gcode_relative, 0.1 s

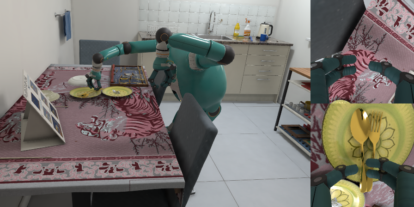R 640 -204 46, 14 -19 -97, 57 -78 23, 13, tips 0 -16 130, 12 14 131, -12 15 131. L 401 498 289, 0 0 -100, 94 34 0, 21, tips 0 20 130, 12 -18 130, -12 -18 130. Base. Camera 805 1587 690, -31 -87 -38, -95 31 6

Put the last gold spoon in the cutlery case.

T1 G91 G1 X0.4 Y-1.2 Z-5.5 A0.0 B0.0 C0.0 S13.5
T2 G91 G1 X0.0 Y0.0 Z0.0 A0.0 B0.0 C0.0 S21.5
